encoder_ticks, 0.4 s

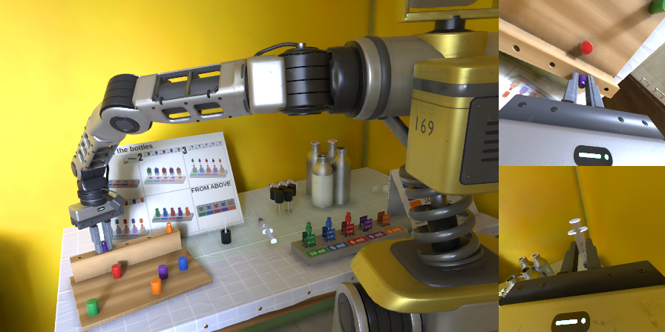R joints 10 55 -30 117 -35 -40 86, 539 -291 1045, 100 0 -2, 0 -100 0, 15. L joints 78 74 -126 49 -58 54 4, 332 653 827, 0 0 -100, -63 78 0, 15. Torso joints 474. Base. Camera -532 367 1293, 94 -9 -31, -11 -99 -4
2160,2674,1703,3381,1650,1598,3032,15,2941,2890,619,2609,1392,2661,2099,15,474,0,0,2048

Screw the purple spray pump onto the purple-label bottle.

2160,2674,1703,3381,1650,1598,3032,0,2941,2890,619,2609,1392,2661,2099,8,474,0,0,2048
